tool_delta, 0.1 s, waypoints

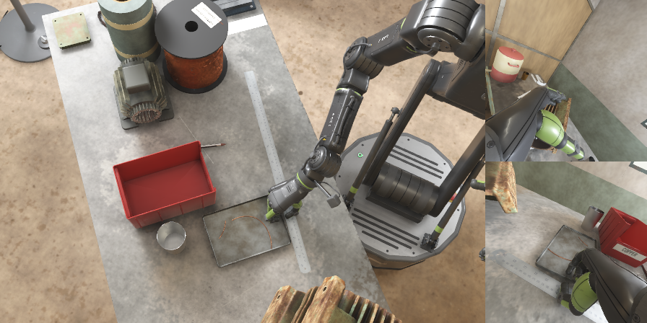R 161 1355 339, 0 95 -30, -94 -10 -32, 7, tips 17 31 106, 18 63 108, 6 44 74, -10 40 66, -21 39 59. L 434 804 207, -95 31 2, 3 4 100, 96, tips 15 12 123, 21 -106 124, 4 -106 125, -13 -107 122, -28 -104 102. Camera 1355, 4 94 35, 100 -4 0

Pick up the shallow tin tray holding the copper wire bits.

R498499505500500500499t500500500i500500500m500500499l501500499 L500501501500500500500
